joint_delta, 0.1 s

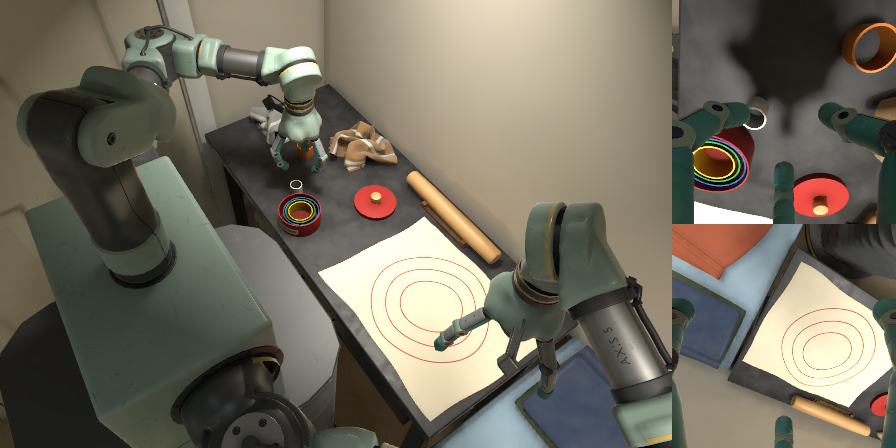R joints 100 52 -78 124 -120 128 119, 387 -233 1092, 0 0 -100, 0 100 0, 142, tips 0 -82 147, 71 41 147, -71 41 147. L joints 69 67 -74 115 -134 110 59, 416 361 919, -1 0 -100, 67 74 -1, 62, tips 0 39 146, 33 -20 147, -34 -19 147. Torso joints 389. Base. Camera 32 -342 1732, 34 50 -80, 84 -55 2

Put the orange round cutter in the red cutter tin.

Rt500500500m500500500 L520505483383519474328500t500500500i500500500m500500500 B500500500
